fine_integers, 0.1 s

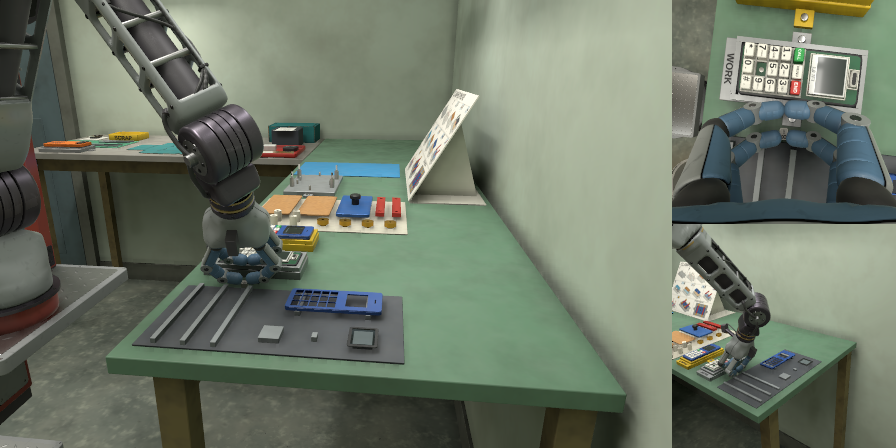R 743 13 835, -7 47 -88, 99 14 0, 0, tips 18 -7 131, 18 8 130, -18 10 131, -18 -11 131. Base. Camera 964 -663 1141, -11 95 -31, 99 12 0
74324,1284,83521,-17921,-20633,-4512,0,1842,-658,13053,1842,814,13032,-1842,973,13099,-1842,-1103,13134,0,0,0

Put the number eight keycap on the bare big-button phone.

74325,1285,83723,-17919,-20628,-4515,0,1842,-490,13045,1842,458,13020,-1842,734,13009,-1842,-900,12981,5,0,0
